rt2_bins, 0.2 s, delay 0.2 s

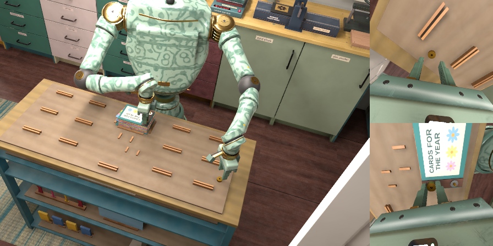R 365 -61 83, 0 0 -100, -99 11 0, 22. L 605 290 64, 0 -1 -100, -96 -26 1, 39. Base. Camera 1417 66 1166, -70 3 -72, -5 99 10

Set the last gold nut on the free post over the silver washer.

0 127 129 128 129 127 45 219 128 128 128 128 128 128 166 128 128 128
